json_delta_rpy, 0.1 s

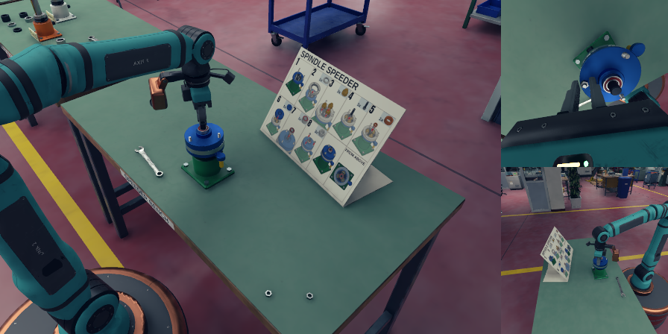R 534 155 155, 0 0 -100, -33 -94 0, 19. Camera 118 -678 789, 43 61 -66, 82 -58 -1

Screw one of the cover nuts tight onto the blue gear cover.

{}
